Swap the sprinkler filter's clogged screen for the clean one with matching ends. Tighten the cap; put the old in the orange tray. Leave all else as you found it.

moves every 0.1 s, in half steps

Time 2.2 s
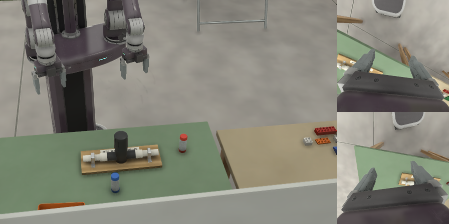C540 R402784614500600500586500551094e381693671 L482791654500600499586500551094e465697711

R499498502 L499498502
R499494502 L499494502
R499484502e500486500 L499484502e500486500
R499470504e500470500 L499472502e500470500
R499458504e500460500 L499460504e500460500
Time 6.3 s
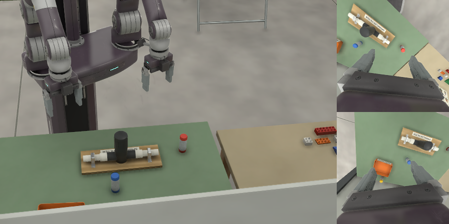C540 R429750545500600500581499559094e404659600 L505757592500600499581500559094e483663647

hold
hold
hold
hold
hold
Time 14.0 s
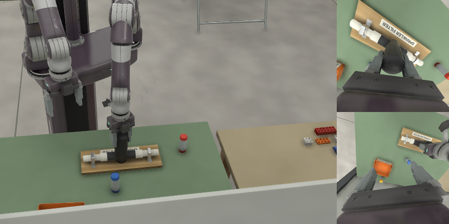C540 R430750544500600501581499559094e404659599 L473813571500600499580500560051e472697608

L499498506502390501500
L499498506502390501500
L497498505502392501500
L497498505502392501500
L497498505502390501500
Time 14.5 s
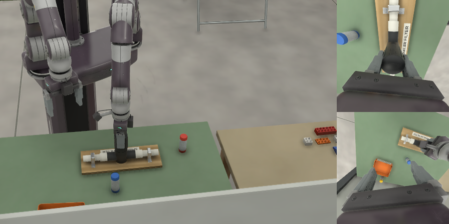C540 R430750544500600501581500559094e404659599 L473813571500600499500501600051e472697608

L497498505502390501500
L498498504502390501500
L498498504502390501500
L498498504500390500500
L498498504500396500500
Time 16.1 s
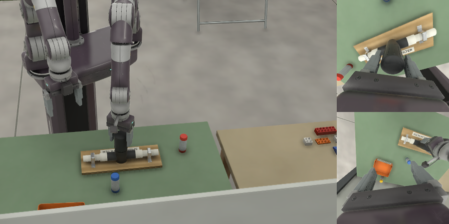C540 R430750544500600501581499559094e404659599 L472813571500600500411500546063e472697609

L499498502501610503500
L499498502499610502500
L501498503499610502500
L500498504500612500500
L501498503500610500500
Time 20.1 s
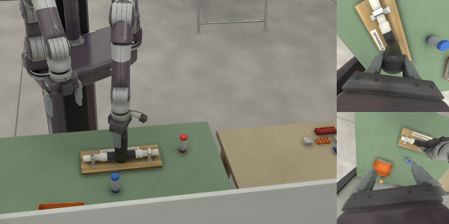C540 R429750544500600501581499559094e404659599 L472813571499600500462500408051e473696608

L500496504501390498500
L502496505501390498500
L502496505502390496500
L502494505502390496500
L502494505504390497500
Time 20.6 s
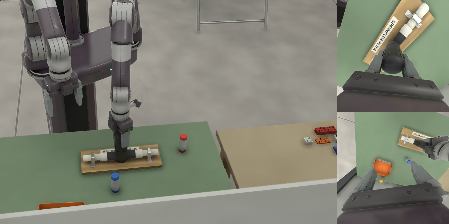C540 R429750544500600501581499559094e404659599 L472813571499600499569500427051e473696608

L501494507504390497500
L501494507504390497500
L501494507503390499500
L499494506503390499500
L499494506503388499500
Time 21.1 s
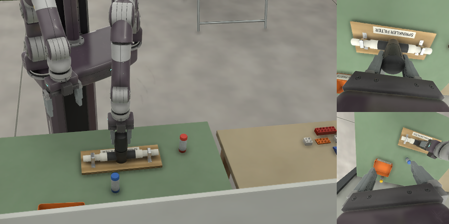C540 R430750544500600501581499559094e404659599 L472813571500600499598500522051e472696609

L499494506503390499500
L499492506504390500500
L499492506504390502500
L499492506502390501500
L497492505502390501500
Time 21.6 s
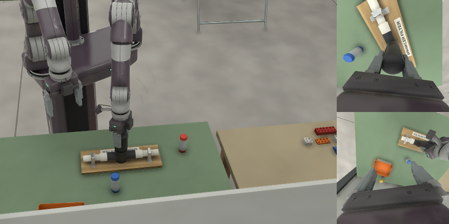C540 R430750544500600501581499559094e404659600 L473813571501600499531501595051e472696609

L497492505502388501500
L497492505502388501500
L497492505502390501500
L498492504502390501500
L498490504502390501500
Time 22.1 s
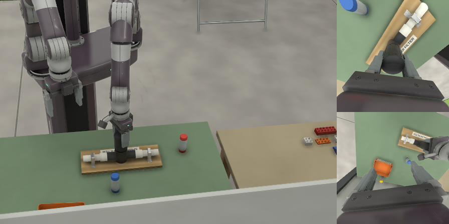C540 R430750544500600501581499559094e404659600 L473813571501600500442501581051e472696609

L498490504500390500500
L498490504500414500500
L498490504499458502500
hold
hold
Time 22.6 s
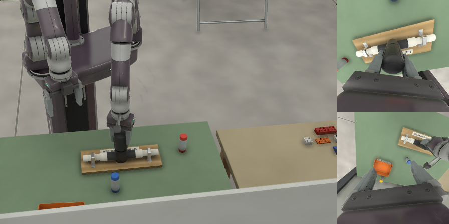C540 R430750544500600501581499559094e404659600 L472812571500600500403500524051e472696609

L500498504500500500500
hold
hold
hold
L501498503500500500500
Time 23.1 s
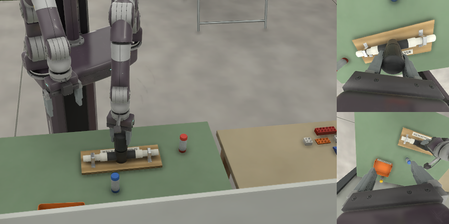C540 R430750544500600501581499559094e404659599 L472812571500600500403500524051e472696609

hold
hold
hold
L501498503500500500512
hold
hold
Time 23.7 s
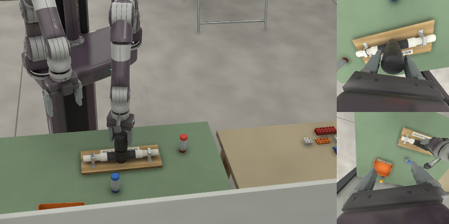C540 R429750544500600501581499559094e404659599 L472812571500600500403500524063e472696609

hold
hold
L499496502499530502500
L498494504499576502500
L498494504500602500500
L499496502500608500500
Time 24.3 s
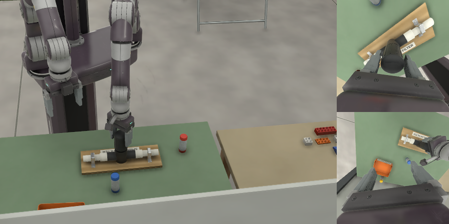C540 R430750544500600501581499559094e404659599 L472812572500600500418500557063e472696609

L501498503500610500500
L501498503502612501500
L501498503501612503500
L501500503499610502500
L501500503499610502500
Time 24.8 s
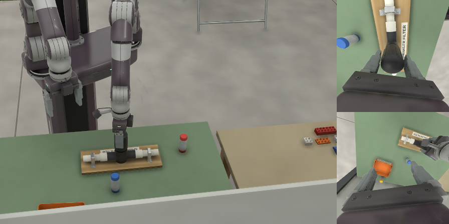C540 R430750544500600501581499559094e404659599 L472812572500600500508500600063e472696609

L499498502500610500500
L499498502500610500500
L499498502500610500500
L501500503500610500500
L501500503499610502500
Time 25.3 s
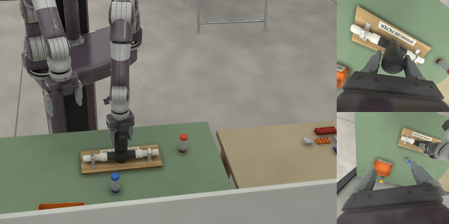C540 R430750544500600501581499559094e404659599 L472812571500600500594500534063e472696609

L501498503501610503500
L501498503500610500500
L501500503500612500500
L498500504500610500500
L499498502500610500500
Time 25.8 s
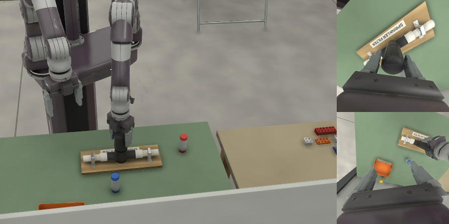C540 R430750544500600501581499559094e404659599 L472812572500600500577500436063e472696609

L501498503500610500500
L501498503499612502500
L501498503499610502500
L501500503500610500500
L501500503500610500500
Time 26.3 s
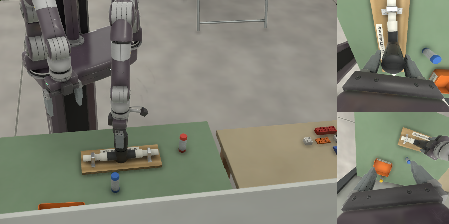C540 R430750544500600501581499559094e404659599 L472812572500600500484500401063e472696609

L499498502499612502500
L499498502499610502500
L501500503500610500500
L501500503500610500500
L501498503499582502500
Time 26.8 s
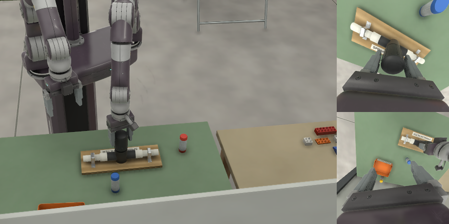C540 R430750544500600501581499559094e404659599 L472812571500600500407500464063e472697609

L501498503499536502500
L501498503500508500500
L499498502500500500460
L499498502500500500460
L499498502498500499460
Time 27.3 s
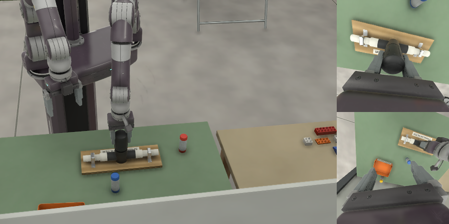C540 R430750544500600501581499559094e404659599 L472812571500600500402500480051e472697609

L501498503498500499490
L501498503500498500490
L501498503500470500490
L501498503498426499500
L501498503498398499500
L501498503501392498500
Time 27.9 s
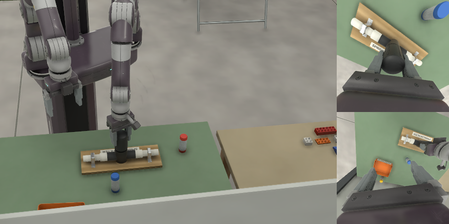C540 R429750544500600501581499559094e404659599 L472812571500600500416500446051e473696609

L501498503501390498500
L501496503499388497500
L501496503501390498500
L500496504501390498500
L502496505502390496500
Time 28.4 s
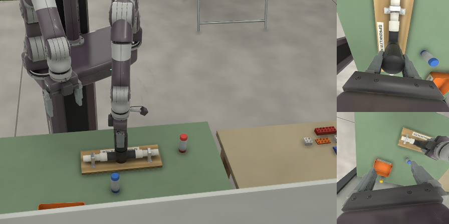C540 R430750544500600501581499559094e404659599 L472812571499600499514499401051e473696609

L502496505502388496500
L502496505502388496500
L502496505503390499500
L502496505503390499500
L501494507503388499500
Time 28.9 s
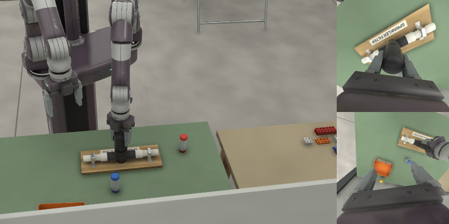C540 R429750544500600501581499559094e404659599 L472812571500600499592500462051e472696609

L499494506503388499500
L499494506503388499500
L499494506503390499500
L499494506503390499500
L499494506502388501500
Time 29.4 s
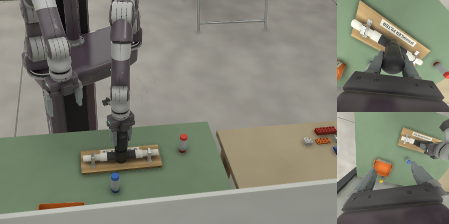C540 R430750544500600501581499559094e404659600 L472812571500600499580500560051e472696609

L499494506502388501500
L499494506502390501500
L497494505502390501500
L497492505502390501500
L497492505502390501500
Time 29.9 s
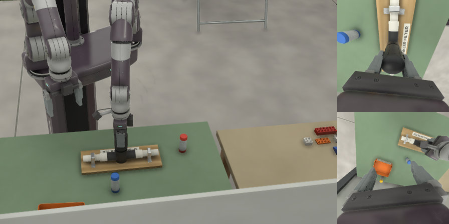C540 R430750544500600501581499559094e404659600 L473812571501600499488501599051e472696610

L497492505502390501500
L498492504502390501500
L498492504500388500500
L498492504500390500500
L498492504500418500500
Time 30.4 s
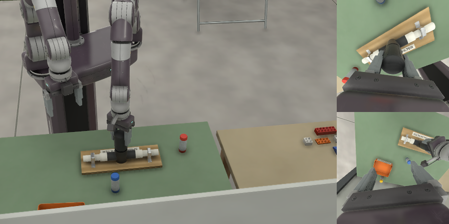C540 R430750544500600501581499559094e404659600 L472812571500600500413500549051e472696610

L498492504500462500500
hold
hold
L500498504500500500500
hold
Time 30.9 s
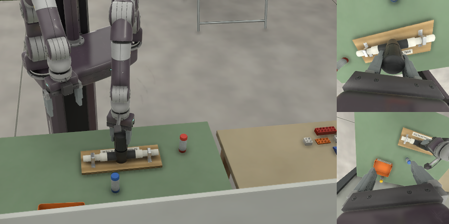C540 R430750544500600501581499559094e404659599 L472812571500600500403500523051e472696610

hold
hold
L501498503500500500500
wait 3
L501498503500500500513
hold
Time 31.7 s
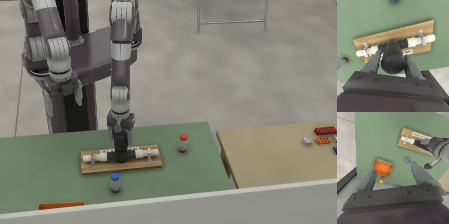C540 R429750544500600501581499559094e404659599 L472812572500600500403500523064e472696609

L501498503500502500500
L499496502500536500500
L498494504499580502500
L498494504499604502500
L499496502500610500500
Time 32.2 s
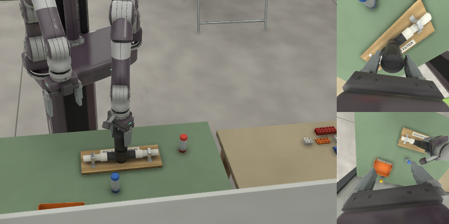C540 R430750544500600501581499559094e404659599 L472811572500600500425500566064e472696610

L499498502500612500500
L501500503500610500500
L501500503501610503500
L501498503501610503500
L501498503500610500500
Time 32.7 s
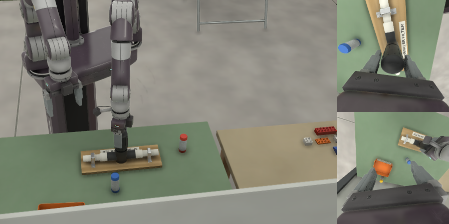C540 R430750544500600501581499559094e404659599 L472811571500600500529500596064e472696610

L501498503500612500500
L501500503500612500500
L501500503499610502500
L498498504499610502500
L501498503500608500500
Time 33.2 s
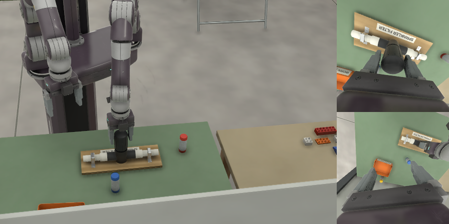C540 R430750544500600501581499559094e404659599 L472811572500600500597500523064e472696610

L501500503500610500500
L499500502500612500500
L499498502500610500500
L501498503500610500500
L501498503500610500500
